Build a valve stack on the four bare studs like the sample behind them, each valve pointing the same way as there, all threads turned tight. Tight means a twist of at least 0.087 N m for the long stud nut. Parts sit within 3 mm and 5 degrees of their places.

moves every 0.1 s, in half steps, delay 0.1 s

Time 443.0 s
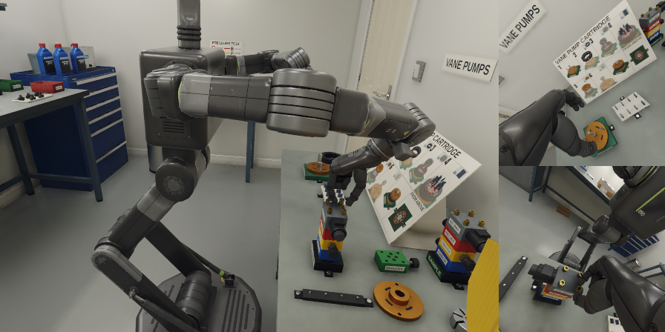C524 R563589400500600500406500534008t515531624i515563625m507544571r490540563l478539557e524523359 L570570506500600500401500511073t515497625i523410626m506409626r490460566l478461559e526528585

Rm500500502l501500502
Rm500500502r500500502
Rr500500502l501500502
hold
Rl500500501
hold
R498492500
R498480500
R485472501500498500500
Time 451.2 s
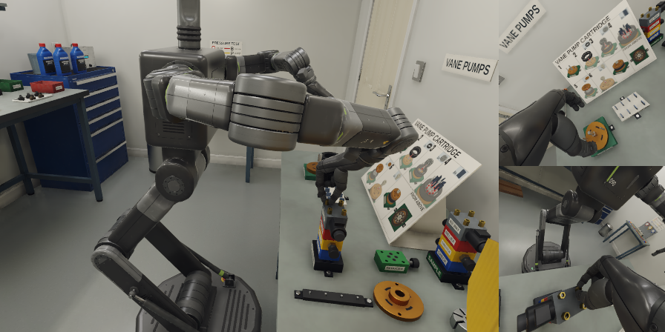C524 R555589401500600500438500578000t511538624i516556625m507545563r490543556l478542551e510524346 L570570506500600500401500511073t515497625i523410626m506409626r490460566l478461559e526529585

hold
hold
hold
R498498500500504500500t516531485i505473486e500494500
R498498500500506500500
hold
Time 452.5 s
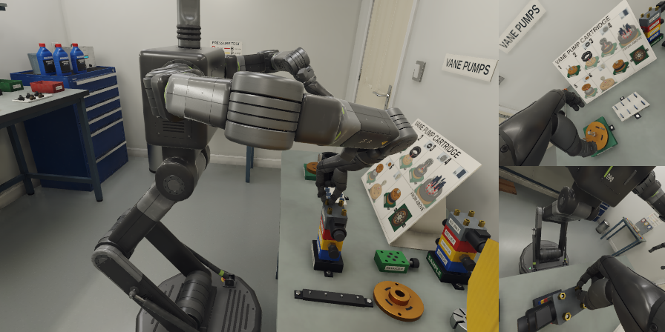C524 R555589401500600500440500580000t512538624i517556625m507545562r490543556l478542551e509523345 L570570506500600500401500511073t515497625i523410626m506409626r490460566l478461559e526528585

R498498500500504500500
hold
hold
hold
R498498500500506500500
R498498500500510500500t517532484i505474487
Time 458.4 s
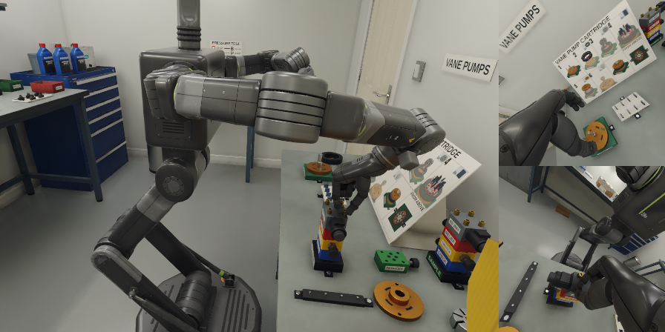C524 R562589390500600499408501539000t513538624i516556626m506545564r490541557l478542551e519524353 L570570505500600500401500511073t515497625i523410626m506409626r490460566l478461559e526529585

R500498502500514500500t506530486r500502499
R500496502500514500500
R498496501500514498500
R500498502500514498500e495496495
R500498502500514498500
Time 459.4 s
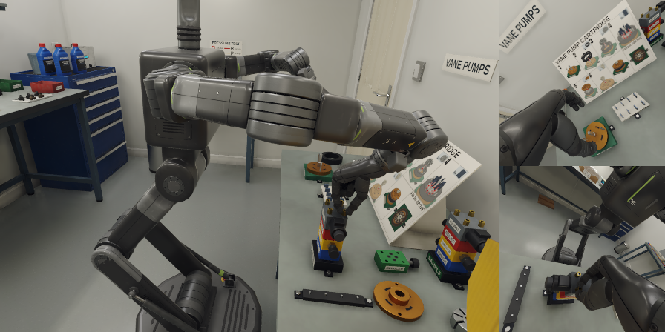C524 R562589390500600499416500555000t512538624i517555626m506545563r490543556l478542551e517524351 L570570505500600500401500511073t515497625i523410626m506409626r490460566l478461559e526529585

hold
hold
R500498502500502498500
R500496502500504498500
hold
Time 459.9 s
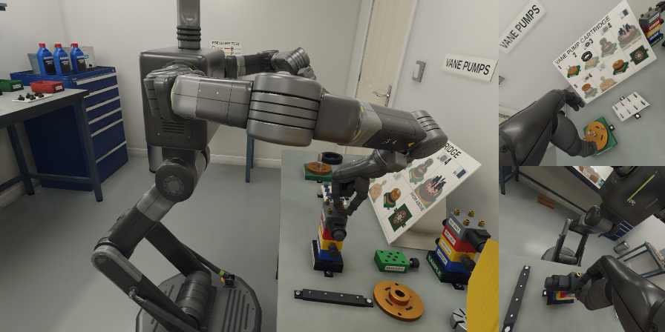C524 R562589390500600500417501556000t513537624i516555625m506545563r490543556l478542551e516524351 L570570505500600500401500511073t515497625i523410626m506409626r490460566l478461559e526529585

R500496500
hold
R500498500500500500500
hold
hold
hold
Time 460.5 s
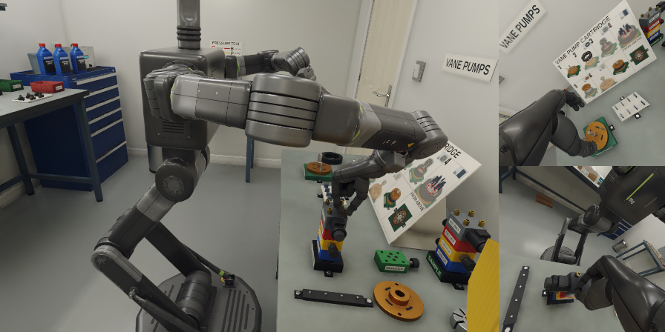C524 R562589390500600500418500557000t514537624i516556625m506545563r490543556l478542551e516524351 L570570505500600500401500511073t515497625i523410626m506409626r490460566l478461559e526529585

R500496500500506500500
R500496500500510500500
R500496500500514500500
R500498502500514498500
R500498502500514498500t510530485i506471485
R500496500500514498500
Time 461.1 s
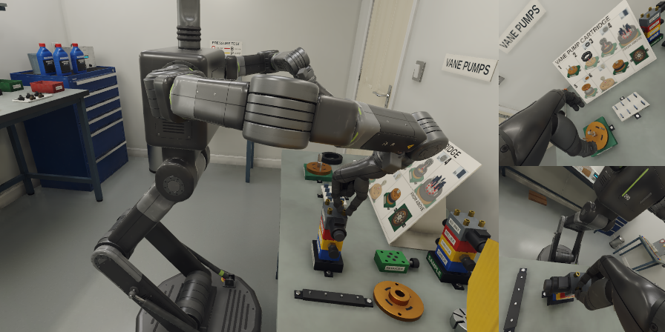C524 R562589390500600500422500563000t513537624i516555625m506545563r490543556l478542551e515524350 L570570505500600500401500511073t515497625i523410626m506409626r490460566l478461559e526529585

hold
hold
hold
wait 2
R500498502500506500500
R500498502500510500500
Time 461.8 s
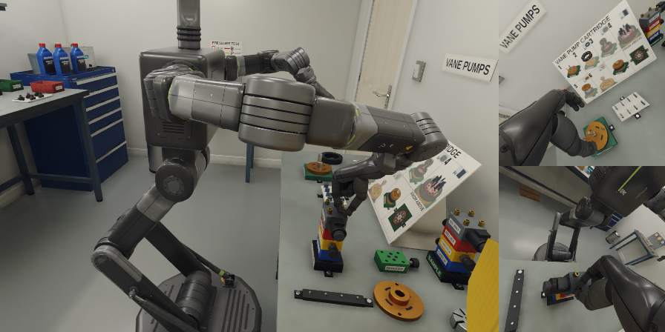C524 R562589390501600500427500568000t514538624i516556626m506545563r490543556l478542551e514525349 L570570505500600500401500511073t515497625i523410626m506409626r490460566l478461559e526529585

R500496500500514500500
R498496500500514500500e493492494
hold
hold
Rt511530485
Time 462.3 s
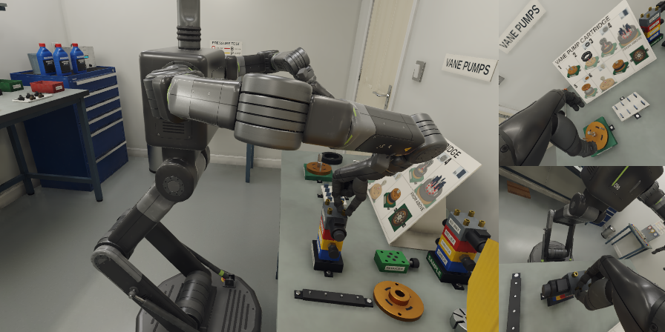C524 R562589390500600500432500574000t514538624i516556626m506545563r490543556l478542551e513524348 L570570505500600500401500511073t515497625i523410626m506409626r490460566l478461559e526529585

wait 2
R500498500498506500500
R500498500498510500500
R500496500500514498500
R498496500500514498500
hold
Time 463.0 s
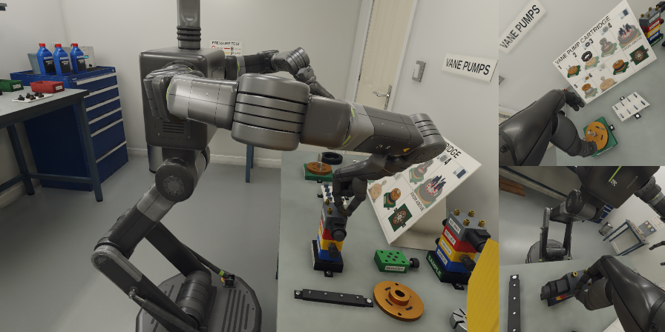C524 R562589390500600500438500579000t514537624i516556626m506545563r490543556l478542551e511524347 L570570505500600500401500511073t515497625i523410626m506409626r490460566l478461559e526529585

hold
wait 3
R500498500500506500500
R500498500500512500500
hold
hold
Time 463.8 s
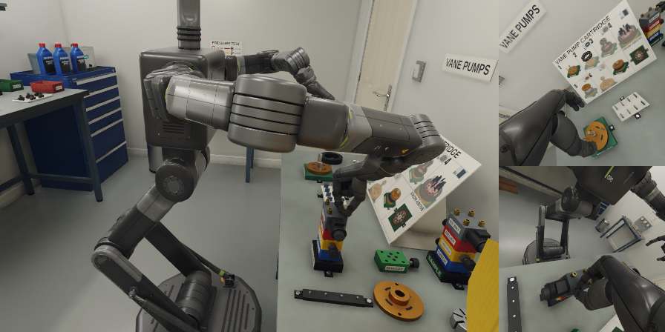C524 R562589390500600500443500582000t515538624i516556626m506545563r490543556l478542551e510524346 L570570505500600500401500511073t515497625i523410626m506409626r490460566l478461559e526529585

hold
hold
hold
R498498500500504500500
R498498500500506500500
R498498500500508500500
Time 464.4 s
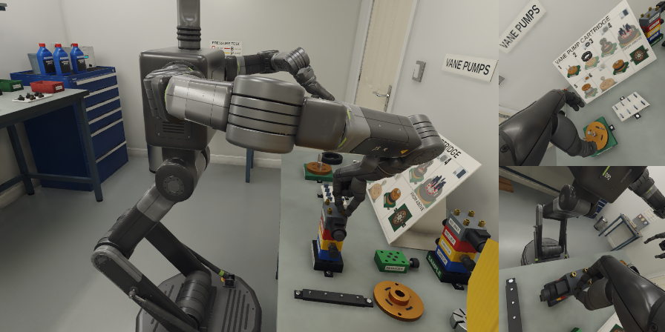C524 R562589390500600500444500583000t515538624i516556626m506545563r490543556l478542551e509524345 L570570506500600500401500511073t515497625i523410626m506409626r490460566l478461559e526529585

R498496500500508498500
hold
hold
Rt511530485i506471485
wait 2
Rt506516494i503485494
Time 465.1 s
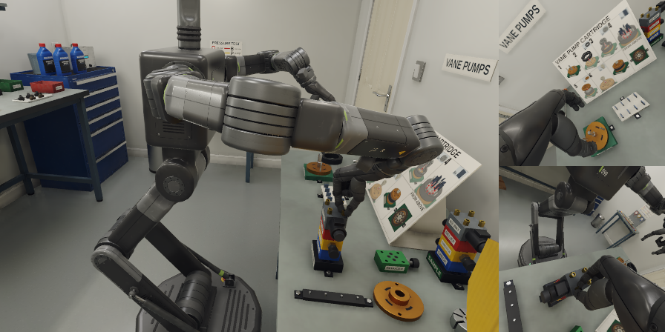C524 R562589390501600500447500585000t515537624i516556626m506545563r490543556l478542551e508524345 L570570505500600500401500511073t515497625i523410626m506409626r490460566l478461559e526529585

R498498500500498500500t500501500i501500500
R498498500500494500500t500499500i500501500
R498498500500488500500t500498500i499501500
R498498501498476500500t501498500i499501500
R498496501498462500500t501498500i499502500
R500496502500454500500t501496500i499505499m500498503r500498504l501498502e535492527
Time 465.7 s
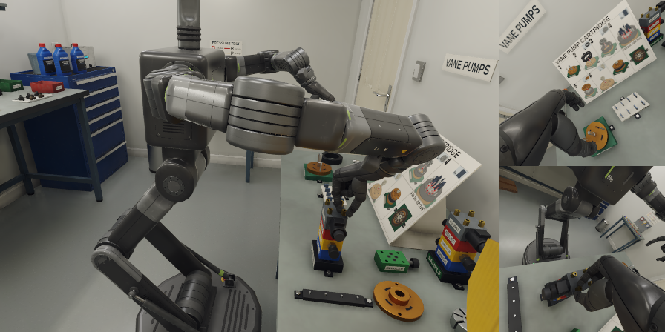C524 R562589390501600500435501576003t514534624i516559626m506545563r490543556l478542551e511525347 L570569505500600500401500511073t515497625i523410626m506409626r490460566l478461559e526529585

R500498502500456502500i499504499m500498505r500499503l500499503
R498498501500464502500m500499508r500498507l501498506
R498498501498474500500l500499504
Rm500500504r500500504
Rm500500502r500500502l500500502
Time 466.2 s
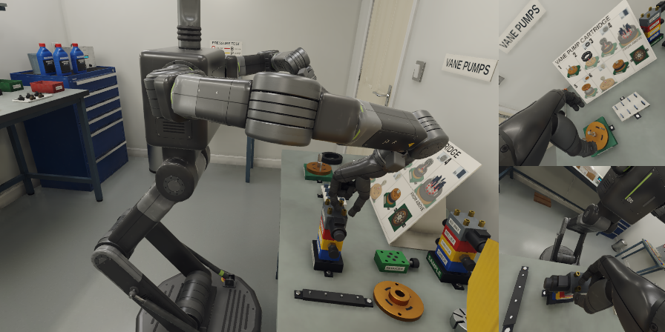C524 R562589391501600500417501556007t515531624i515563625m507543571r490541563l478540557e516524351 L570570505500600500401500511073t515497625i523410626m506409626r490460566l478461559e526529585

R498498500500500500500m500500502r500500502
R498498500m500500502
Rr500500502l500500501
Rm500501501
hold
Rl501500501
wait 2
R498498500500498500500t500504500i501496500
R496500501501496502500
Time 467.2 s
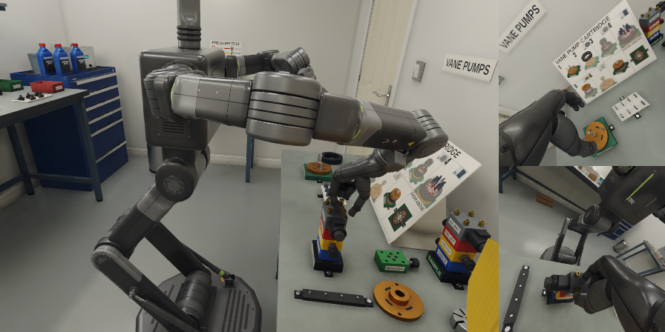C524 R562589390501600500417501556008t515531624i515563625m507544574r490541566l479540560e516524351 L570570505500600500401500511073t515497625i523410626m506409626r490460566l478461559e526529585

Rt500504500i500496500
R498500501500496500500t500504500i500496500
Rt500499500i500496500
Ri501495500
Rt501511496i502490496m500500499r500500498l500500499
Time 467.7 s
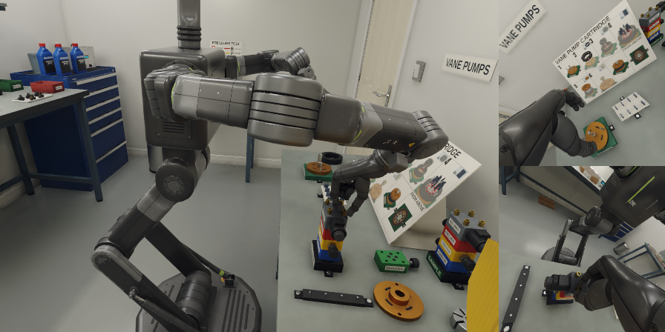C524 R562589391500600500416500554002t515534624i516558626m507544574r490541566l479540560e517524351 L570570505500600500401500511073t515497625i523410626m506409626r490460566l478461559e526529585

Rt502523492i504480491m500500497r500500497l500500497
Rt502523491i504479490
Rt501521492m500500497r500500497l501500497
Rt502523491i501477489m500500497r500500497
Rt505526488i505475487m500500497r500500497l501501498
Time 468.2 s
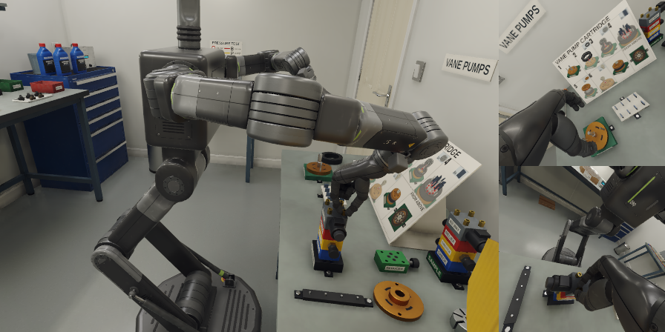C524 R561589390500600500416500554000t514537624i516556625m507544570r490541562l479540556e517524351 L570569505500600500401500511073t515497625i523410626m506409626r490460566l478461559e526529585

Rt505528487i505473486m500500497r500500497l500500498
R503496507502502500500t505528487i504476487m500500497l500500498
R502496509502508500500m500500497r500500497l500500498
R502496509500512498500t505527487m500500497l500501498
R502496509500514498500
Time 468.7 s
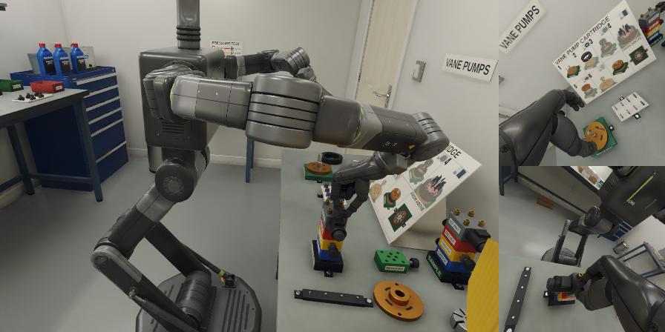C524 R561589389499600500418499557000t515539623i518552624m507544565r490540558l479540553e516524351 L570569505500600500401500511073t515497625i523410626m506409626r490460566l478461559e526529585

R502494509500514498500m500501498r500501498l500501499
R505494512500514498500
R506494510500514498500t500521490i504478488l500501499
R506496510502514499500t495494503i498507502m499499511r500499509l500498508
R506496510502516499500t495497503
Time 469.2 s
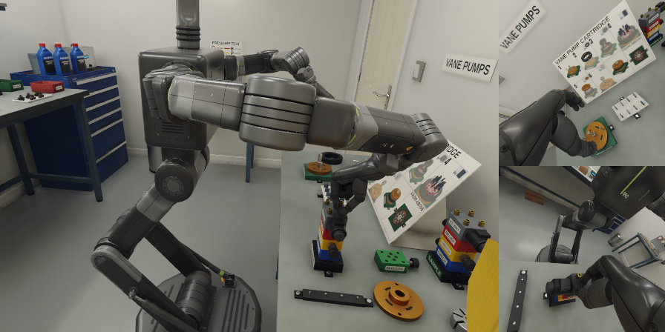C524 R561589389499600500425500566000t521546621i517552624m507544566r491541558l478541553e514525349 L570569505500600500401500511073t515497625i523410626m506409626r490460566l478461559e526529585

R506496510500516498500
R506496508500516498500t496501500i500498500m500500502
R504496507500514498500t497513494i503484494m500500498r500500498l501500498
R503498505500512498500t497524487i505473487m500500497r500500497e497492497
Rt497525486i505472485m500500497
